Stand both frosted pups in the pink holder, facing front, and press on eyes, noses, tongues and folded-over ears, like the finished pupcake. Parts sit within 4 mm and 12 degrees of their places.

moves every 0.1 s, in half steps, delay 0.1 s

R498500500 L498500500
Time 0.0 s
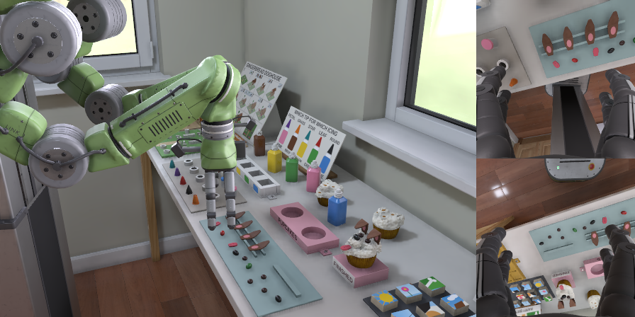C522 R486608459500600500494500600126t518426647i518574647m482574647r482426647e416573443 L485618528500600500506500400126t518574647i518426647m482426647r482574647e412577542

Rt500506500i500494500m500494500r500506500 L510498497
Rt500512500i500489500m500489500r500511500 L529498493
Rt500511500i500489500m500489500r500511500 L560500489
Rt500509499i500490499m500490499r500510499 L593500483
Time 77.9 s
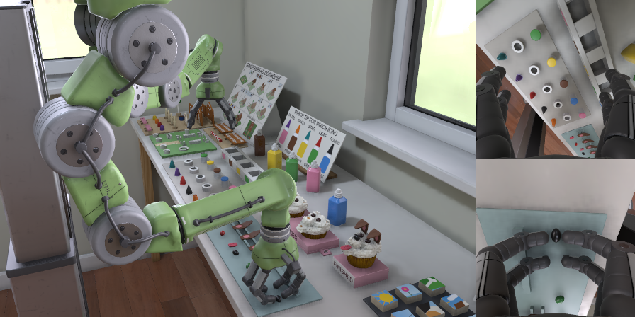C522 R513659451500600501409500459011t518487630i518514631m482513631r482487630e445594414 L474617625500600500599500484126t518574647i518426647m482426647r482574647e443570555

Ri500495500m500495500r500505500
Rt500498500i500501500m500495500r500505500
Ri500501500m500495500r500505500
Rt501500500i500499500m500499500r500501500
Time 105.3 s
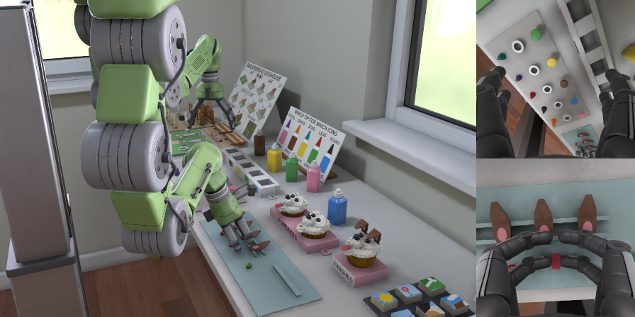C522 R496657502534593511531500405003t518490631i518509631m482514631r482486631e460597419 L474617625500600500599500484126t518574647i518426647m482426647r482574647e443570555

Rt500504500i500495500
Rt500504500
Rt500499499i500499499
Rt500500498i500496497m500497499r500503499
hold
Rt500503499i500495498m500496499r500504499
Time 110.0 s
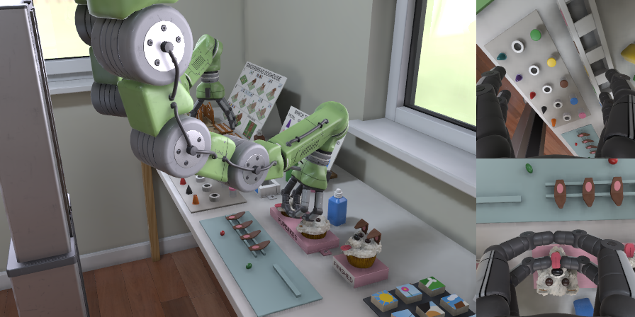C522 R529640500466593487465501594000t518492630i518505630m482513630r482487629e494584455 L474617625500600500599500484126t518574647i518426647m482426647r482574647e443570555

R491518495e494506497
R492522497e496508498
R496524498e498506500
R498518498
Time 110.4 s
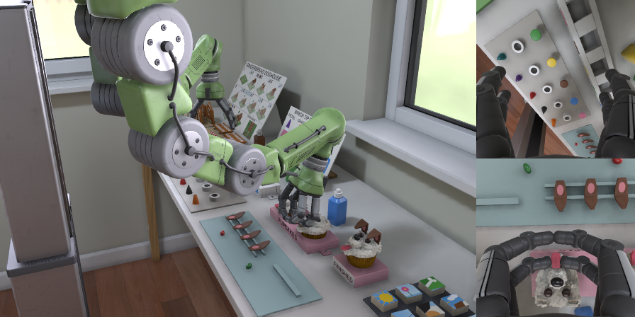C522 R527644500466593487465501594000t518492630i518505630m482513630r482487629e493586454 L474617625500600500599500484126t518574647i518426647m482426647r482574647e443570555

R500512498
hold
Rm500498500
hold
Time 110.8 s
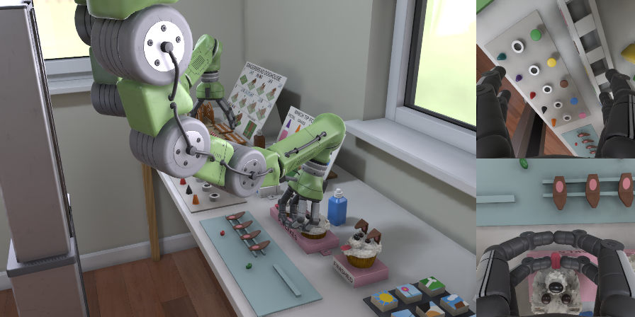C522 R528646500467593487465500594000t518492630i518505630m482513629r482487629e493586454 L474617625500600500599500484126t518574647i518426647m482426647r482574647e443570555

hold
Ri500497499
hold
R499498496
R499496496i500498498r500502500
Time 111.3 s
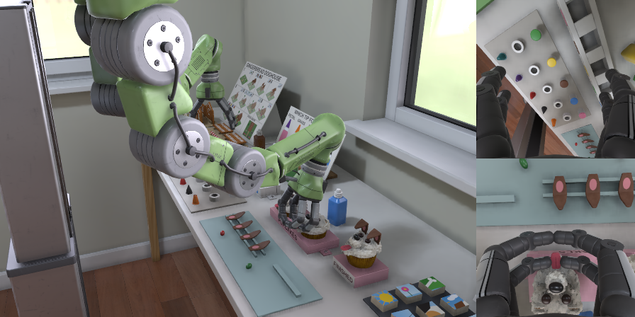C522 R528646500467593487465500594000t518492630i518504630m482513629r482487629e493586454 L474617625500600500599500484126t518574647i518426647m482426647r482574647e443570555

Rt500498500i500503499m500500501r500500501
Rt500493501i500510500m500503501r500498501
Rt500492501i500512501m500504501r500496501
hold
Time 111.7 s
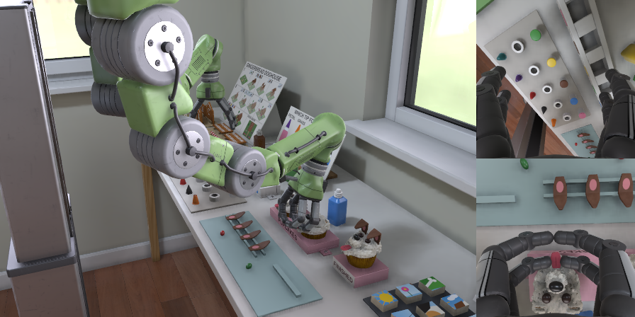C522 R528646500467593487465501594007t518487631i518510630m482514630r482486630e493586454 L474617625500600500599500484126t518574647i518426647m482426647r482574647e443570555

hold
Rm500501500
hold
R498494498
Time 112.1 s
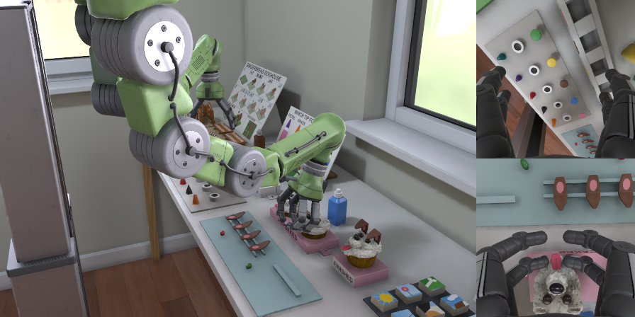C522 R528646500466593487465501594018t518483631i518517631m482517631r482483631e493586454 L474617625500600500599500484126t518574647i518426647m482426647r482574647e443570555

R496484498502500498500
R495474495503498494500
R487466492503498488500
R479468489506500481500
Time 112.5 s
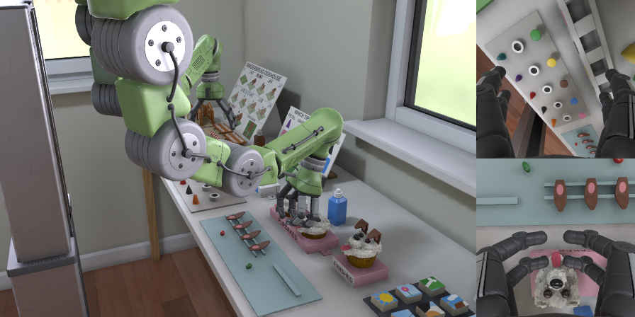C522 R527641500471595489464500593018t518483631i518517631m482517631r482483631e490586452 L474617625500600500599500484126t518574647i518426647m482426647r482574647e443570555

R471480486509500475500
R469492486512500471500
R471498488512500471500
R473500489509500475500
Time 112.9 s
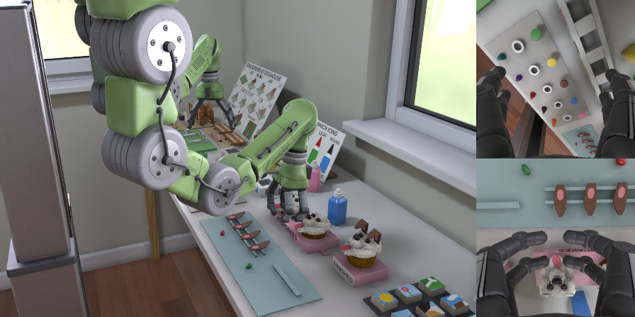C522 R521638498491600497465500594018t518483631i518517631m482517631r482483631e478593442 L474617625500600500599500484126t518574647i518426647m482426647r482574647e443570555

R481500492506500483500
R489500495503500490500
hold
hold
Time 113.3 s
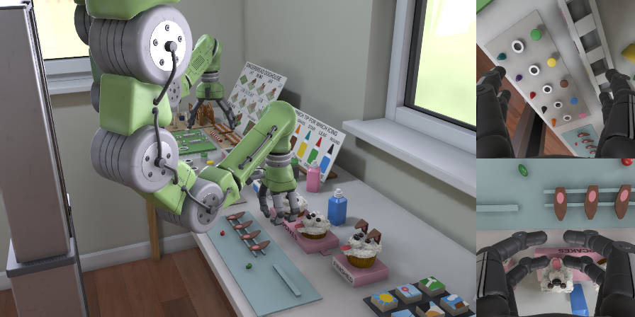C522 R519639497500600500465501594018t518483631i518517631m482517631r482483631e473596438 L474617625500600500599500484126t518574647i518426647m482426647r482574647e443570555

hold
Rt500496504i500504504m500504504r500496504
Rt500480514i500520514m500520514r500481514
Rt500460517i500540517m500540517r500460517
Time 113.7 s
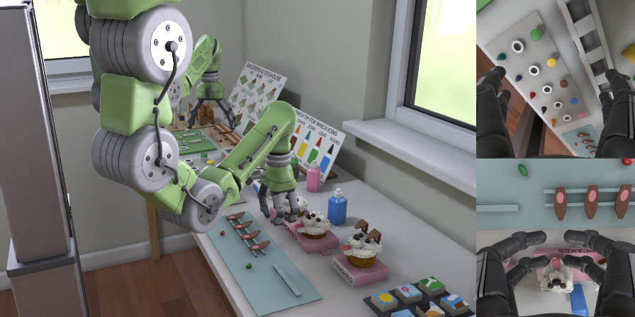C522 R519639497500600499465501594032t518476638i518523637m482523637r482477637e473596438 L474617625500600500599500484126t518574647i518426647m482426647r482574647e443570555

Rt500456511i500544511m500544511r500455511
Rt500468502i500536502m500536502r500464502
Rt500481498i500520498m500520498r500480498
Rt500491498i500509498
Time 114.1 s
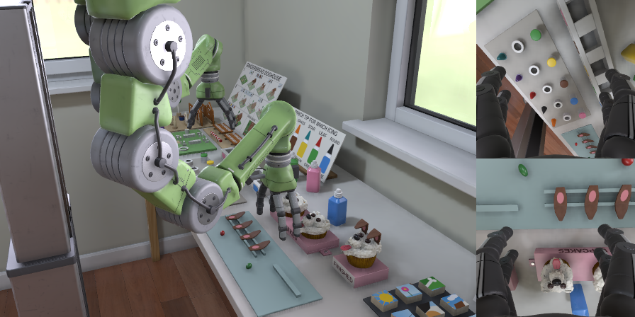C522 R519639497500600499465501594126t518430648i518571648m482571648r482429648e473596438 L474617625500600500599500484126t518574647i518426647m482426647r482574647e443570555

hold
Rt500502499i500499499m500500499r500501499
R496500500502494500500t500508500i500493500m500493500r500507500
R496500503500486500500t500512500i500489500m500489500r500511500
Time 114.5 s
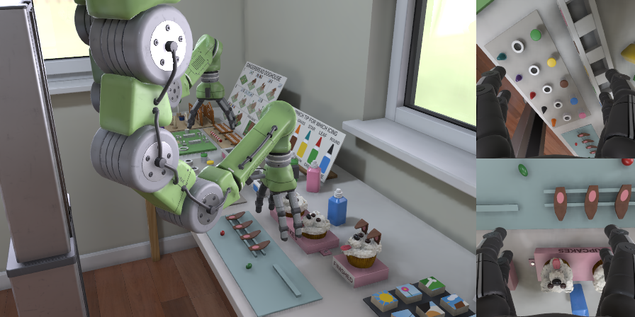C522 R519639497500600500463500593125t518430647i518570647m482571647r482430647e473596438 L474617625500600500599500484126t518574647i518426647m482426647r482574647e443570555

R491498509500470500500t500511500i500489500m500489500r500511500
R486498518500452500500t500508499i500490499m500490499r500511499
R483500524500438500500t500505499i500490499m500489499r500510499
R482498528500430500500t500504500i500489500m500489500r500511500
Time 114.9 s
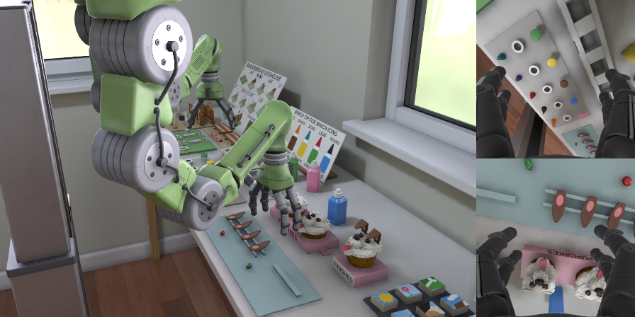C522 R516639501500600499435501576098t518442646i518556647m482556646r482445646e473595440 L474617625500600500599500484126t518574647i518426647m482426647r482574647e443570555

R480498528502426500500t500506500i500488500m500488500r500512500
R478498528502424500500t500507500i500488500m500487500r500513500
R478498528500424500500t500508500i500488500m500488500r500512500
R478500530500424500500t500509500i500488500m500488500r500512500
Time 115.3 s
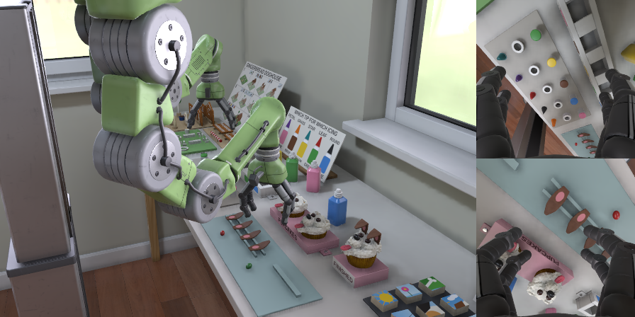C522 R512639508500600499404500529076t518450647i518542647m482541646r482459646e473592443 L474617625500600500599500484126t518574647i518426647m482426647r482574647e443570555

R480500530500424500500t500509500i500488500m500488500r500512500
R480500528500426500500t500509500i500488500m500488500r500512500
R480498530502424500500t500509500i500489500m500489500r500511500
R478500530502424502500t500512500i500495500m500495500r500505500
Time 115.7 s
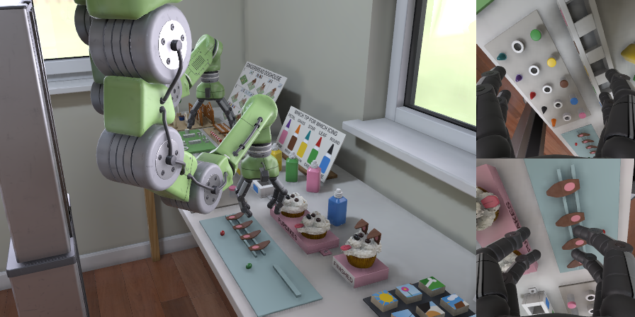C522 R508639515500600499404500473050t518462647i518527647m482527647r482473647e473590447 L474617625500600500599500484126t518574647i518426647m482426647r482574647e443570555

R478502528500426500500t500512500i500496500m500496500r500504500
R480504528500424500500i500499500m500499500r500501500
R480506528502424500500t500502499i500492498m500492498r500507498
R478506528502424500500t500501500i500499500m500499500r500501500
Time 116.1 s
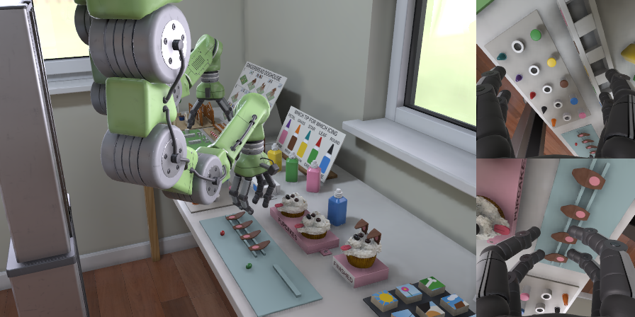C522 R503640521500600499434500425034t518473646i518523646m482523646r482477646e473588451 L474617625500600500599500484126t518574647i518426647m482426647r482574647e443570555

R480506528502424500500t500501500i500499500
R480508530500426500500t500505499i500496499m500497499r500504499
R480508530500426500500t500503500i500501500m500501500r500499500
R478508528500424500500t500502500i500498500m500497500r500503500
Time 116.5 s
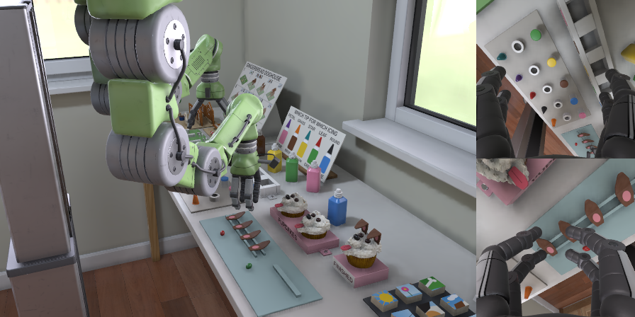C522 R499642528500600499484499401028t518477646i518520646m482520646r482480646e473586456 L474617625500600500599500484126t518574647i518426647m482426647r482574647e443570555

R481508524502430500500i500503501m500503501r500497501
R483508522502440500500
R488506517502456500500
R493506509500472500500
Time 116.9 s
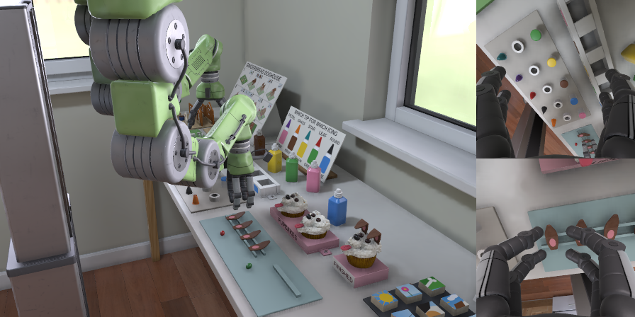C522 R496644534501600500529500404030t518477646i518522647m482523646r482478646e472584460 L474617625500600500599500484126t518574647i518426647m482426647r482574647e443570555

R496508501500486500500
R498508498
R498508498
R498508498
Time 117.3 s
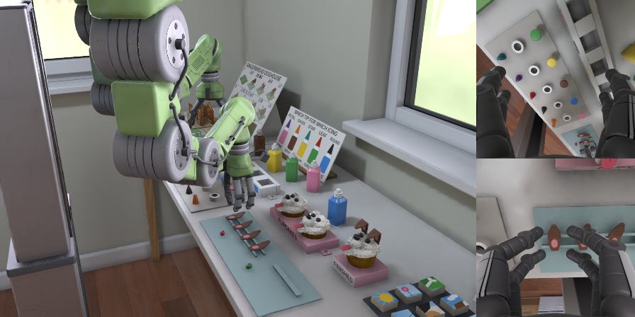C522 R496646534500600499535499406030t518477646i518523647m482523646r482477646e472585460 L474617625500600500599500484126t518574647i518426647m482426647r482574647e443570555

R498508498
R498506498
hold
R500502498
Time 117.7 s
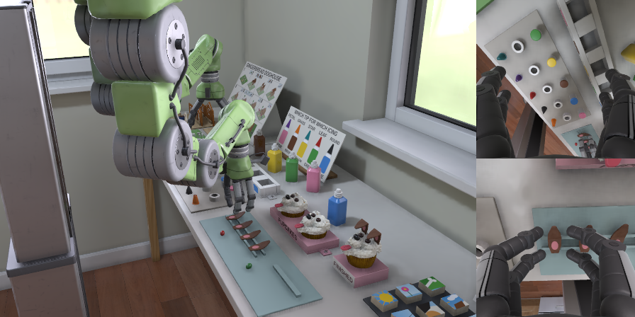C522 R495647534501600499535499406030t518477646i518523647m482523646r482477646e472585460 L474617625500600500599500484126t518574647i518426647m482426647r482574647e443570555

hold
hold
hold
R496504498
R496514498
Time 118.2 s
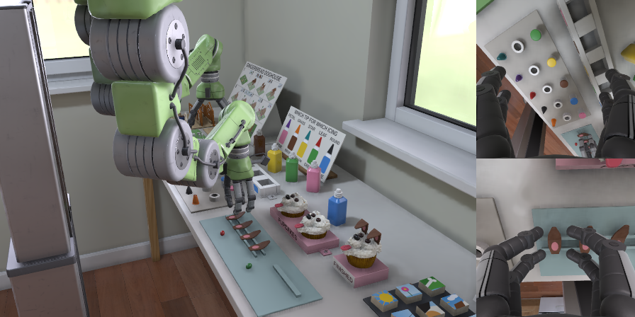C522 R495648534500600500535499406030t518477646i518523647m482523646r482477646e472585460 L474617625500600500599500484126t518574647i518426647m482426647r482574647e443570555

R496522498
R498526498
R498524498
R499518496t500502500i500497500m500497500r500503500
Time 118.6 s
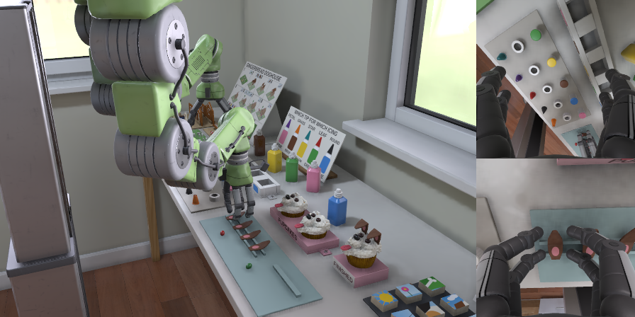C522 R495654534500600499535499406030t518477646i518523647m482523646r482477647e472587461 L474617625500600500599500484126t518574647i518426647m482426647r482574647e443570555

R498510498t500504500i500495500m500495500r500505500
Ri500495500
R498500498t500504500i500495500m500495500r500505500
Rt500504500m500496500r500504500
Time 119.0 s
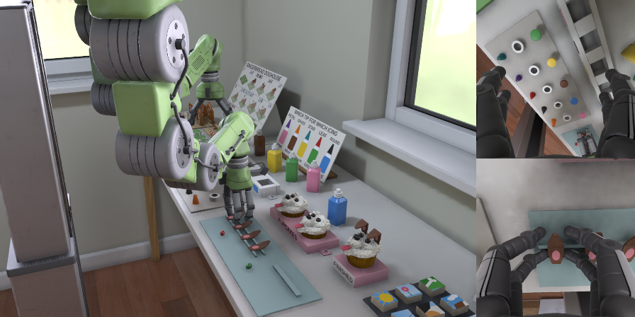C522 R495655534501600500535499406021t518481646i518517647m482519647r482481647e472587461 L474617625500600500599500484126t518574647i518426647m482426647r482574647e443570555

Rt500504501m500500499r500501500
Rt500501499i500496498m500495498r500505498
Rt500501499i500494498m500493498r500507498
Rt500503499i500493498m500491498r500509498
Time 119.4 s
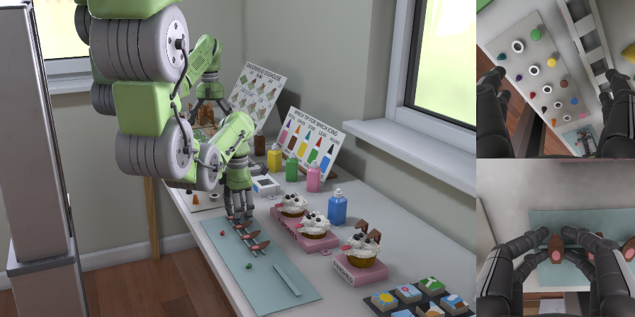C522 R495655534500600500535500406013t518484646i518513645m482518646r482482646e472587461 L474617625500600500599500484126t518574647i518426647m482426647r482574647e443570555

Rm500491498r500509498
hold
hold
Rt500498501i500506502m500497500r500503500
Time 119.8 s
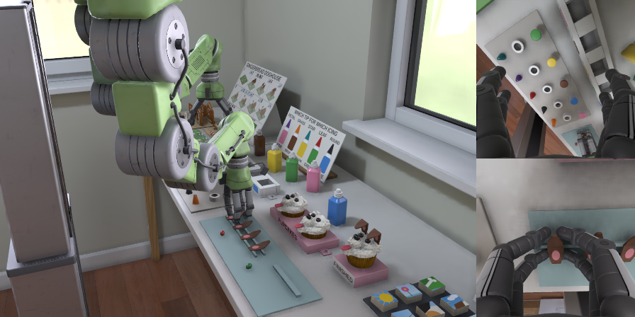C522 R495655534500600500535500406006t518487645i518509644m482517647r482482647e472587461 L474617625500600500599500484126t518574647i518426647m482426647r482574647e443570555

hold
Rr500504500
Rm500495499r500505499
hold
Rm500494498r500506498
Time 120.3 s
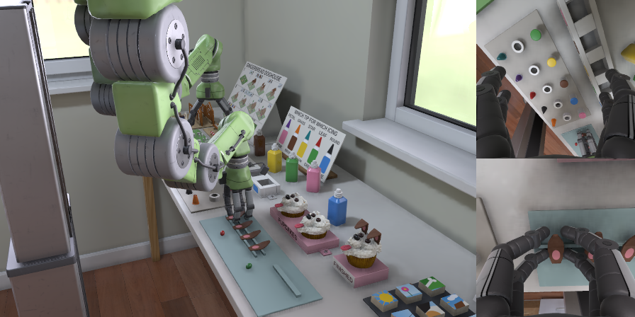C522 R495655534500600500535500406013t518485646i518515646m482518647r482482647e472587461 L474617625500600500599500484126t518574647i518426647m482426647r482574647e443570555

R499496496m500493498
R500488496r500507498
R502472498502500498500m500492498
R504456499503500494500r500508498
R512446499506500485500m500491497
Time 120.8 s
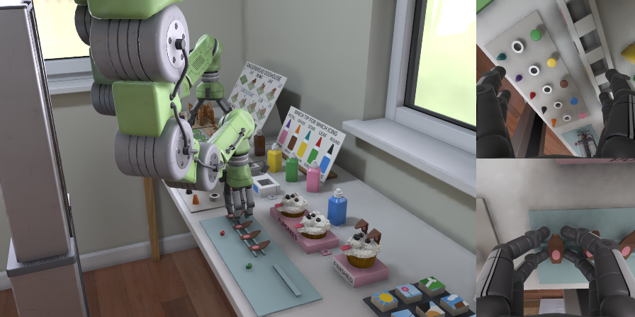C522 R496651534501600500535500406013t518485646i518515646m482518647r482482647e472586460 L474617625500600500599500484126t518574647i518426647m482426647r482574647e443570555

R522438503509500473500
R530436502513500463500m500491497r500509497
R534436502515502458500m500490497r500510497
R538444501516502454500
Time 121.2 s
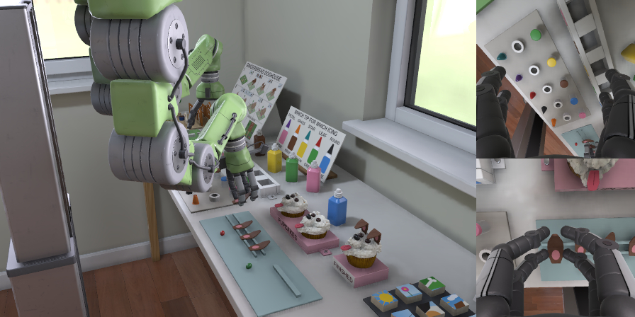C522 R501638535523597508534500406013t518485646i518515646m482517647r482482648e468586454 L474617625500600500599500484126t518574647i518426647m482426647r482574647e443570555

R540450503516500452500r500511496
R542464503516500452500m500489496
R542480503518502452500r500512496
R540494503518502452500r500512496
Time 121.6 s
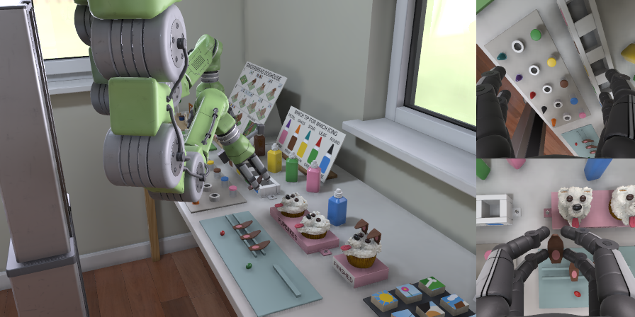C522 R512628537554582519534500406014t518485646i518515646m482517647r482483647e465590448 L474617625500600500599500484126t518574647i518426647m482426647r482574647e443570555

R540500503516500452500m500488495
R540502503516500454500r500513495
R540504501518500454500m500487495
R542506501518500452500
